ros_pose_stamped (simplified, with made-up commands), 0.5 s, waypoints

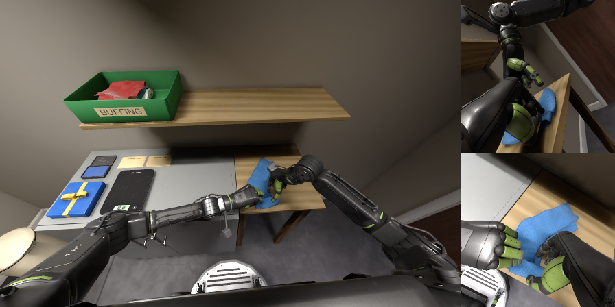R 384 -198 857, -36 23 -90, 93 2 -37, 24, tips 15 20 125, 15 74 126, 7 43 74, -10 40 66, -21 39 60. L 374 -157 820, 18 -66 -73, -18 71 -69, 0, tips 21 -44 80, 17 -48 125, 6 -43 74, -10 -40 66, -22 -38 60. Base. Camera 101 -8 1440, 67 -5 -74, -8 -100 0
right_pose: {position: {x: 0.3837, y: -0.1984, z: 0.8570}, orientation: {x: -0.697, y: -0.683, z: 0.049, w: 0.215}}
right_gripper: {position: 0.0240}
right_thumb: {thumb_x: 0.0149, thumb_y: 0.0197, thumb_z: 0.1246}
right_index: {index_x: 0.0152, index_y: 0.0743, index_z: 0.1258}
right_middle: {middle_x: 0.0067, middle_y: 0.0433, middle_z: 0.0737}
right_ring: {ring_x: -0.0096, ring_y: 0.0401, ring_z: 0.0658}
right_little: {little_x: -0.0210, little_y: 0.0386, little_z: 0.0597}
left_pose: {position: {x: 0.3736, y: -0.1575, z: 0.8200}, orientation: {x: -0.117, y: 0.922, z: -0.366, w: 0.053}}
left_gripper: {position: 0.0000}
left_thumb: {thumb_x: 0.0208, thumb_y: -0.0440, thumb_z: 0.0802}
left_index: {index_x: 0.0172, index_y: -0.0479, index_z: 0.1246}
left_middle: {middle_x: 0.0060, middle_y: -0.0435, middle_z: 0.0741}
left_ring: {ring_x: -0.0101, ring_y: -0.0403, ring_z: 0.0662}
left_little: {little_x: -0.0219, little_y: -0.0384, little_z: 0.0602}
base: {forward: 0.0000, left: 0.0000, turn_left: 0.000}

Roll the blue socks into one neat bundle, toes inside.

right_pose: {position: {x: 0.3625, y: -0.1970, z: 0.8591}, orientation: {x: -0.714, y: -0.691, z: -0.077, w: 0.083}}
right_gripper: {position: 0.0318}
right_thumb: {thumb_x: 0.0151, thumb_y: 0.0137, thumb_z: 0.1246}
right_index: {index_x: 0.0152, index_y: 0.0797, index_z: 0.1258}
right_ring: {ring_x: -0.0097, ring_y: 0.0401, ring_z: 0.0653}
right_little: {little_x: -0.0207, little_y: 0.0386, little_z: 0.0598}
left_pose: {position: {x: 0.3737, y: -0.1573, z: 0.8192}, orientation: {x: -0.117, y: 0.922, z: -0.365, w: 0.053}}
left_thumb: {thumb_x: 0.0213, thumb_y: -0.0446, thumb_z: 0.0808}
left_index: {index_x: 0.0180, index_y: -0.0452, index_z: 0.1237}
left_middle: {middle_x: 0.0059, middle_y: -0.0437, middle_z: 0.0739}
left_ring: {ring_x: -0.0101, ring_y: -0.0404, ring_z: 0.0665}
left_little: {little_x: -0.0218, little_y: -0.0384, little_z: 0.0601}
base: {forward: 0.0000, left: 0.0001, turn_left: 0.000}
